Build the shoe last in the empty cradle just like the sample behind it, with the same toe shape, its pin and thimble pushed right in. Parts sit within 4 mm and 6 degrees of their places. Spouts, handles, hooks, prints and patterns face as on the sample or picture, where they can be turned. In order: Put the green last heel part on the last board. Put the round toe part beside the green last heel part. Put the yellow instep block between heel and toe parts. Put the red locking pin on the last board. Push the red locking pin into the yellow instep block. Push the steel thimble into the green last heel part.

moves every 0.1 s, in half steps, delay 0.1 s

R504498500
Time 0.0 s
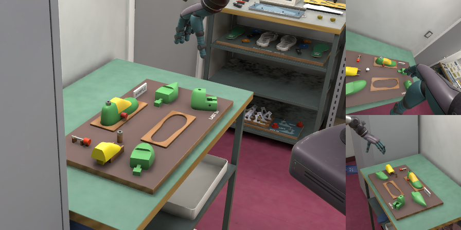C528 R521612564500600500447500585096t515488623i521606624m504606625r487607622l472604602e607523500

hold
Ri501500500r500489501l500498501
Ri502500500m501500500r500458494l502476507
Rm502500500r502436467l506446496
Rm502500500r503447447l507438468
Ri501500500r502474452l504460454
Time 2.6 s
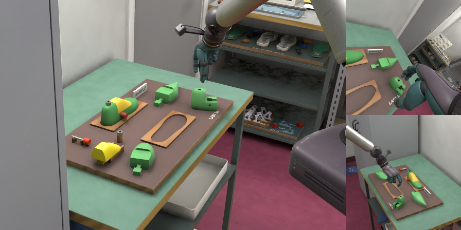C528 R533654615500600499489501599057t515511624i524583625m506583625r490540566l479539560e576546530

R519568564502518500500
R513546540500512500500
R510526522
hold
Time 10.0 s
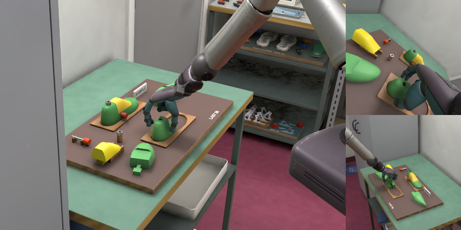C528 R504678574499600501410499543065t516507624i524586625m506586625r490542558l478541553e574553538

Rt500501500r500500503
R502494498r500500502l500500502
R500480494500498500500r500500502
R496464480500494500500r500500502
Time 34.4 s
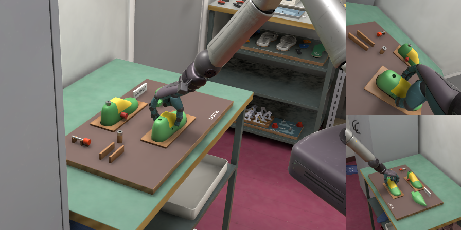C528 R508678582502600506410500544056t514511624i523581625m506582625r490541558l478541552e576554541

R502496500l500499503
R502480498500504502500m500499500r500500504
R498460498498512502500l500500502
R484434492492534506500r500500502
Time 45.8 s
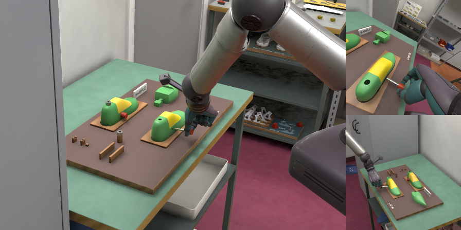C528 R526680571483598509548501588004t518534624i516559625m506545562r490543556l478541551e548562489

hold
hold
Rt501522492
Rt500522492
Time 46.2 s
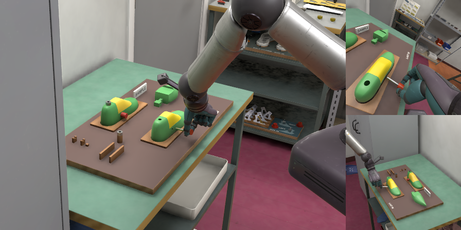C528 R526680571484598508550501587004t519534624i516559625m506545562r490543556l478541551e548562490

R502498500500498500500
R502498500502488502500
R502496500502476502500
R504496502502466504500
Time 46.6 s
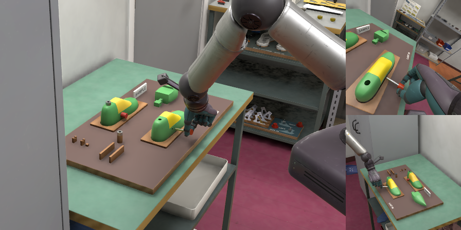C528 R526680571484598508548501588004t518534624i516560625m506545562r490543556l478541551e548562490

R504496502502462504500
R506498500502472502500
R504498500502482502500
hold
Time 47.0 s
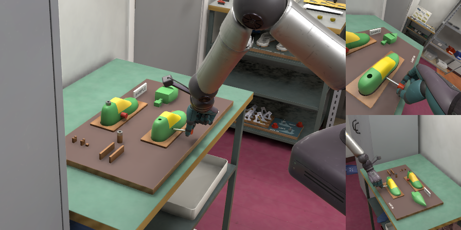C528 R526680571481598506532500595004t518534624i516560625m506545562r490543556l478541551e549561488

hold
hold
hold
R500500500500502500500
R496500502t500522492
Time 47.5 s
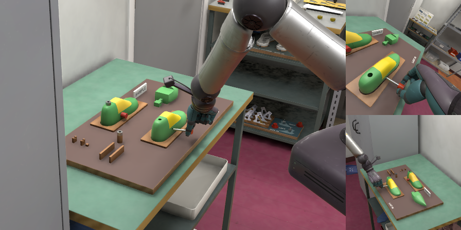C528 R526680571481598506530500596004t518534624i516560625m506545562r490543556l478541551e549561488

R492502504
R492500504
R494500504
hold
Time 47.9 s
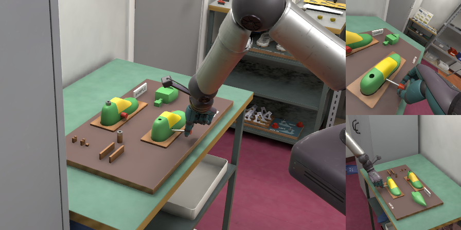C528 R525680572481598506531500595004t516534624i516560625m506545562r490543556l478541551e548562488

hold
hold
R500496500500506502500
R500496498500510502500
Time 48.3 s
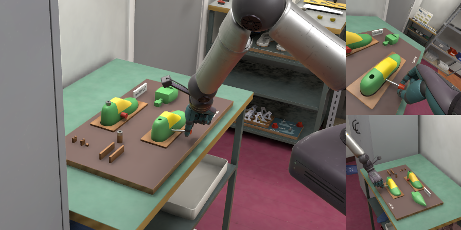C528 R525680572481598506531500595004t515534624i516560625m506545562r490543556l478541551e548562489

R500496498500514502500
R500496498500516500500
hold
hold
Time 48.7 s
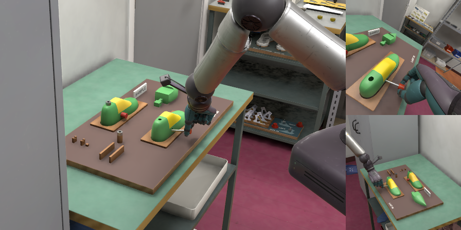C528 R525680572481598507538500592004t515534624i516559625m506545562r490543556l478541551e548562489

hold
hold
Rt505522491
hold
hold
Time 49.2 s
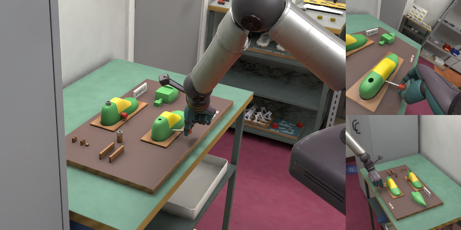C528 R525680572482598508539500592004t515534624i516560625m506545562r490543556l478541551e548562489

R502498500500504502500
R504498500502506504500
R504498500502508506500
R504500498502510506500
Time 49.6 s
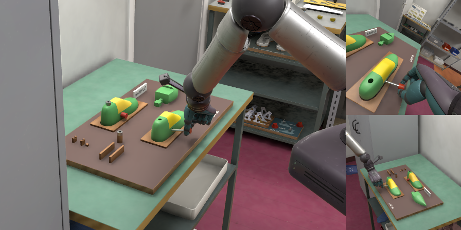C528 R525680572481598508541500591004t515534624i516560625m506545562r490543556l478541551e548562489

hold
hold
hold
hold
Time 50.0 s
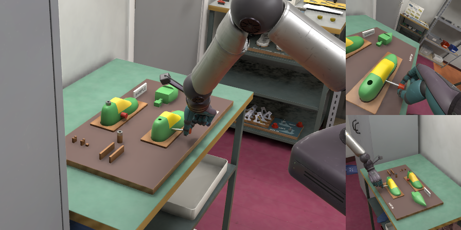C528 R525680572479597510544501590004t516534624i516560625m506545562r490543556l478541551e548563487

hold
R500498500
R498498502
R494498504498500496500
R492500506498500494500
R492498504498500494500
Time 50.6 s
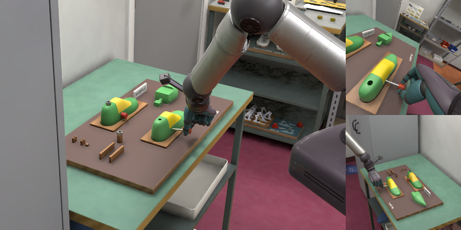C528 R525680572480597510544501590004t515534624i516560625m506545562r490543556l478541551e548563488

R492498504
Rt506522492
hold
hold
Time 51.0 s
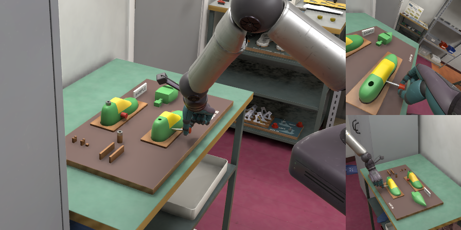C528 R524680572483598509545500589004t514534624i516560625m506545562r490543556l478541551e548563489

R492502502t507526489i504475489
R488504502498500500500t508530486i505471486
R486504504i505471485
R484504504t509532485i506469484
R486502504500498500500i506469485
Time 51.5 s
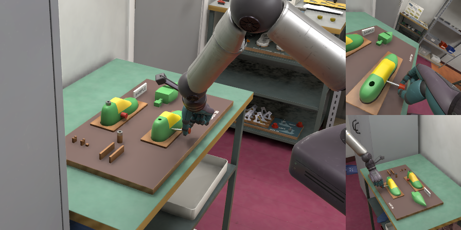C528 R524680572483598508545500589003t514534623i516560625m506545562r490543556l478541551e547563490

hold
R488500504
hold
hold
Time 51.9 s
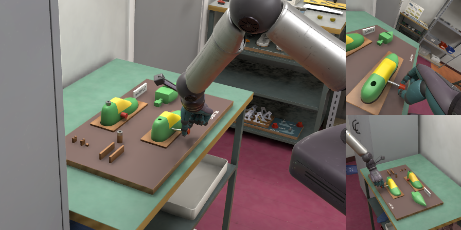C528 R523681573484598508545500589003t514535624i516560625m506545562r490543556l478541551e547564491

hold
R496498500t507524490i504476489
R502498498t502508498i501491498
R502498498t500499500i499501500
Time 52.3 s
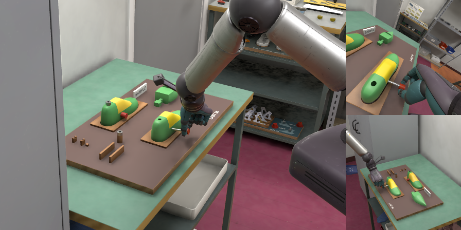C528 R523681573484598508545500589003t514535623i516560625m506545562r490543556l478541551e547564491

R500496498t499497500i498503500
R502486498500496500500t500495500i499504500
R502472498500488500500t501492500i500507499m500499505r500498503l500500503
R502464500500466496500i499506499m500499504r500497504l500499503
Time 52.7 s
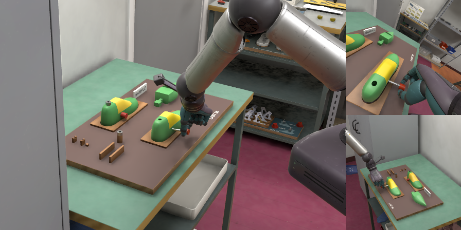C528 R523680573484598508544500590008t514532624i516564626m506545562r490543556l478541551e547563490

R500460502500444494500t501496501i500503500m500499508r500498507l501498506
R496460504502424490500m500500506l500499504
R494460504502412490500i500499500m500500503r500500504l500500503
R490462506504408490500m500500502l500500502
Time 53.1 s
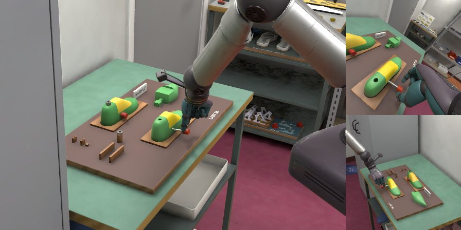C528 R522675573485599504522499597017t515525624i515569626m506544570r490540563l479540556e551558491

R488464508504406490500m500500502r500500502
R482466508506404490500r500500502e531468544
R478468510508404492500m500500502l500500501e529472550
R476474510508404492500m500500502e523482552
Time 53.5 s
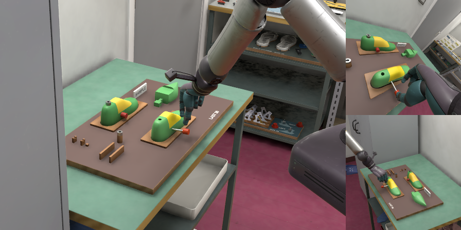C528 R520670574490599500473497596016t515525625i515568625m506544572r490540565l479540558e556551496

R474478510510406494500e519490558
R472486512510408496500l500499501e509502558
R474494512510414498500
R480500510508428498500
